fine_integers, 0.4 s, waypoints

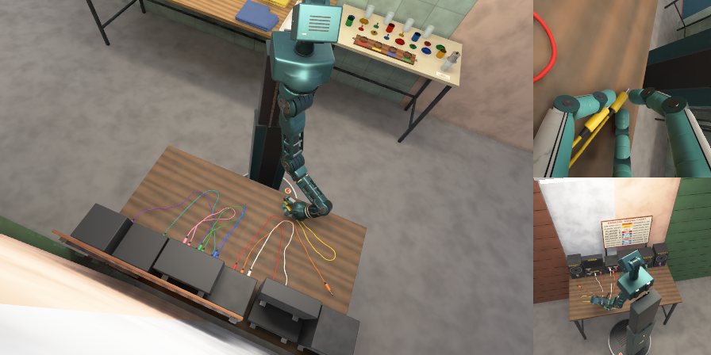R 248 56 20, -64 -46 -62, -75 53 39, 20, tips 0 -18 152, 16 9 153, -16 9 152. Base. Camera 807 -231 1374, -46 12 -88, 6 99 11
24782,5605,2020,12087,-18792,517,2030,0,-1822,15202,1590,918,15264,-1626,939,15239,0,0,0

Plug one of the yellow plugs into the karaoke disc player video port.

24817,5686,1838,12106,-18824,497,1465,0,-1570,15277,1190,668,15264,-1300,774,15218,1,0,-3
